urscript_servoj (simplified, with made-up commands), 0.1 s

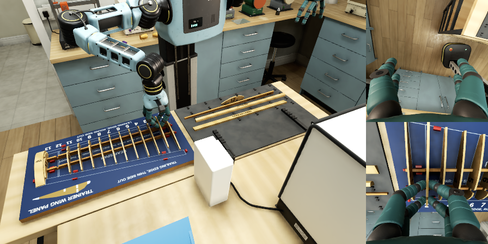R joints 45 93 -60 125 -97 77 -46, 352 -376 930, 0 0 -100, -19 -98 0, 0, tips 18 -6 131, 19 8 131, -19 7 131, -19 -7 131. L joints 57 115 -46 111 -73 97 -87, 303 505 1111, 0 0 -100, 0 -100 0, 112, tips 19 66 131, 19 -66 131, -19 -66 131, -19 66 131. Torso joints 731. Base. Camera 946 -637 1482, -64 40 -66, 55 83 -3
right: servoj([0.7906, 1.6286, -1.0449, 2.1761, -1.6898, 1.3368, -0.8094])
right: rq_move(255)
right: set_thumb([0.018, -0.006, 0.131])
right: set_index([0.019, 0.008, 0.131])
right: set_middle([-0.019, 0.007, 0.131])
right: set_ring([-0.019, -0.007, 0.131])
left: servoj([0.9876, 2.0041, -0.8102, 1.9454, -1.2700, 1.6861, -1.5215])
left: rq_move(0)
left: set_thumb([0.019, 0.066, 0.131])
left: set_index([0.019, -0.066, 0.131])
left: set_middle([-0.019, -0.066, 0.131])
left: set_ring([-0.019, 0.066, 0.131])
set_torso([0.731])
set_base([0.000, 0.000, 0.0000])

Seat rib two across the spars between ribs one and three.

right: servoj([0.7878, 1.6255, -1.0473, 2.1722, -1.6923, 1.3332, -0.8103])
right: set_thumb([0.018, 0.006, 0.125])
right: set_index([0.019, -0.011, 0.121])
right: set_middle([-0.019, -0.011, 0.121])
right: set_ring([-0.019, 0.010, 0.121])
set_base([0.000, 0.000, -0.0001])
